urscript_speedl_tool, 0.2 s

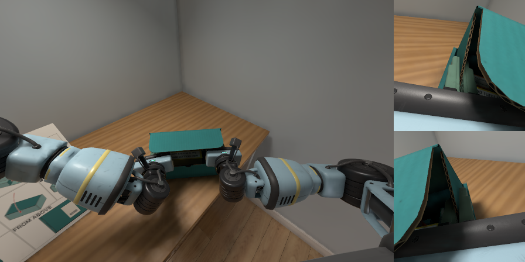R 80 401 394, -7 19 98, 100 5 6, 3. L -152 404 359, -18 22 96, 97 -9 21, 3. Base. Head -8 42. Camera 1329, 0 67 74, 100 0 0

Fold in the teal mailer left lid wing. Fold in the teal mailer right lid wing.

speedl(in_tool([-0.031, 0.002, -0.006, 0.02, 0.22, 0.00]), a=5) # right
rq_move(255) # right
speedl(in_tool([-0.032, -0.002, -0.006, 0.00, 0.23, -0.04]), a=5) # left
rq_move(254) # left
set_base([0.000, 0.000, 0.00])
set_head([0.00, 0.00])
